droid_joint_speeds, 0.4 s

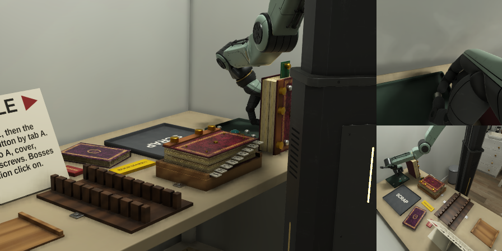R joints -6 32 46 -35 -90 110, 650 -65 19, 0 0 -100, -18 -98 0, 2, tips 22 40 128, 24 69 130, 8 53 82, -13 50 73. Torso joints 764. Base. Camera -1207 548 535, 95 -18 -26, -19 -98 1

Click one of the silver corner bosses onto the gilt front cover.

[-0.17, -0.38, 0.87, -0.08, -0.19, -0.57, 1.00, 0.002, 0.007, -0.001, 0.000, -0.003, 0.002, 0.000, 0.000, -0.007, 0.000, 0.001, -0.003, 0.000, 0.000, 0.000, 0.000]
